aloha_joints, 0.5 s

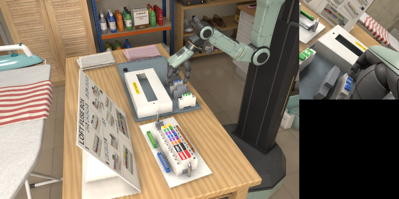R joints 23 -5 130 0 -88 0, 479 -148 77, 0 0 -100, 92 -39 0, 35, tips 20 19 149, 20 93 150, 8 53 90, -13 48 80. Torso joints 686. Base. Camera 1196 627 735, -46 -66 -59, -80 60 -5
[0.398, -0.093, 2.276, -0.004, -1.533, 0.004, 0.30, 0.020, 0.019, 0.149, 0.020, 0.093, 0.150, 0.008, 0.053, 0.090, -0.013, 0.048, 0.080, 0.686, 0.000, 0.000, 0.000]

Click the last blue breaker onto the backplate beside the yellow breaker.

[0.398, -0.093, 2.277, -0.004, -1.533, 0.004, 0.08, 0.020, 0.038, 0.146, 0.021, 0.074, 0.147, 0.008, 0.053, 0.087, -0.013, 0.048, 0.078, 0.686, 0.000, 0.000, 0.000]
